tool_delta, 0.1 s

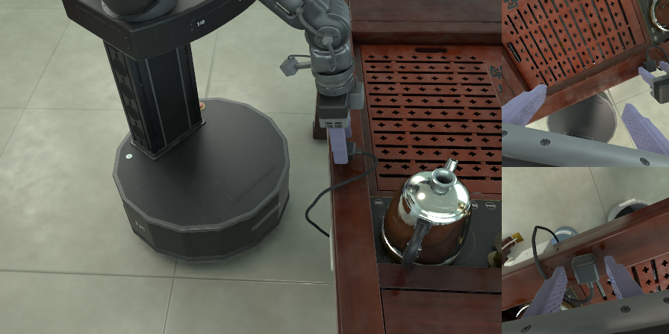R 149 703 652, 18 98 -5, 22 1 97, 56. L 242 447 843, 0 100 0, -67 0 -74, 110. Camera 1507, -3 76 65, 100 3 0

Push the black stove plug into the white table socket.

R500500502500500500465 L500500500
